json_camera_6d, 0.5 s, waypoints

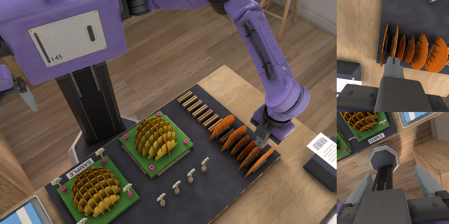R -377 1 666, 1 57 82, -90 37 -24, 94. L 269 85 802, 1 57 82, -64 -63 44, 1. Base. Camera 847, -1 -57 -82
{"right": {"position": [-0.377, 0.001, 0.666], "rotation": [0.442, 0.736, -0.512, -0.897, 0.369, -0.243], "gripper": 0.094}, "left": {"position": [0.269, 0.085, 0.802], "rotation": [-0.765, 0.532, -0.363, -0.644, -0.627, 0.439], "gripper": 0.001}, "base": [0.000, 0.000, 0.000]}

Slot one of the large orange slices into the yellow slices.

{"right": {"position": [-0.377, 0.001, 0.666], "rotation": [0.442, 0.736, -0.512, -0.897, 0.370, -0.243], "gripper": 0.094}, "left": {"position": [0.230, 0.016, 0.744], "rotation": [-0.564, 0.685, -0.461, -0.826, -0.461, 0.324], "gripper": 0.000}, "base": [0.000, 0.000, 0.000]}
